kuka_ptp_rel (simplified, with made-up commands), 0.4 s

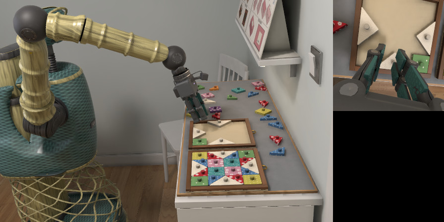R joints 162 26 15 106 -44 -48 31, 755 -298 85, 35 -2 -94, -5 -100 0, 25. Torso joints 350. Base. Camera 904 -1588 629, -19 91 -37, 98 17 -9

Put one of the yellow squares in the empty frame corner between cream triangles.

PTP_REL {A1 0.48, A2 -8.07, A3 2.84, A4 2.21, A5 3.45, A6 1.32, A7 10.70}
SET_torso({t1 -1.0})
